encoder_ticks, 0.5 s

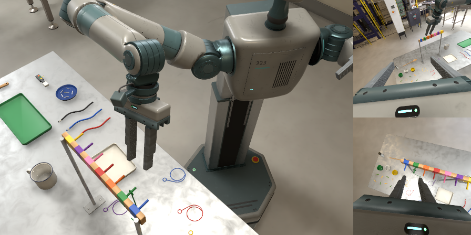R joints 8 122 17 114 -69 83 77, 468 -499 1388, 38 -16 -91, -71 -68 -17, 43. L joints 96 26 -29 115 -83 89 21, 480 16 1548, 32 -82 -47, -94 -31 -10, 128. Torso joints 808. Camera 889 -480 2076, -61 11 -79, 18 98 0
2144,3438,2237,3348,1259,2988,2930,43,3145,2347,1723,3354,1104,3057,2284,128,808

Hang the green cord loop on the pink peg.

2043,3467,2219,3281,1275,2970,2980,43,3146,2348,1723,3355,1106,3057,2285,128,808
